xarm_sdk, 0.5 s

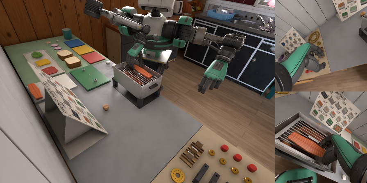R 345 4 160, 0 13 -99, 91 -40 -5, 41, tips 15 19 125, 21 76 125, 4 74 125, -12 72 121, -27 72 110. L 485 397 233, -1 0 -100, -96 27 1, 24, tips 15 -28 124, 23 -66 125, 6 -67 126, -10 -40 66, -22 -39 60. Base. Camera 1095 291 638, -72 -25 -65, -39 92 7
right.set_servo_cartesian([344.5, 3.9, 159.9, -177.1, -7.0, 65.8])
right.set_gripper_position(360)
right.move_thumb(14.8, 19.1, 124.6)
right.move_index(20.9, 75.6, 125.4)
right.move_middle(3.9, 74.0, 125.0)
right.move_ring(-12.1, 71.6, 121.3)
right.move_little(-27.3, 71.7, 109.6)
left.set_servo_cartesian([484.6, 397.3, 232.6, 179.5, 0.1, -105.4])
left.set_gripper_position(212)
left.move_thumb(14.8, -27.6, 123.9)
left.move_index(23.4, -66.3, 125.0)
left.move_middle(6.4, -66.8, 125.7)
left.move_ring(-10.2, -40.4, 66.3)
left.move_little(-21.7, -38.7, 59.7)
base.move(0.0, 0.0, 0.0)

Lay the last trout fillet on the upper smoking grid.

right.set_servo_cartesian([344.2, 4.2, 196.4, -176.9, -7.0, 65.9])
right.set_gripper_position(404)
right.move_thumb(14.9, 16.6, 124.6)
right.move_index(20.9, 76.4, 125.4)
right.move_middle(3.9, 76.1, 125.0)
right.move_ring(-12.1, 77.6, 121.3)
right.move_little(-27.3, 80.1, 109.6)
left.set_servo_cartesian([484.7, 397.2, 232.5, 179.5, 0.1, -105.4])
left.set_gripper_position(211)
left.move_thumb(15.0, -27.4, 124.0)
left.move_middle(6.3, -66.8, 125.6)
left.move_ring(-10.2, -40.5, 66.4)
left.move_little(-21.4, -38.7, 59.7)
base.move(0.1, 0.2, 0.0)
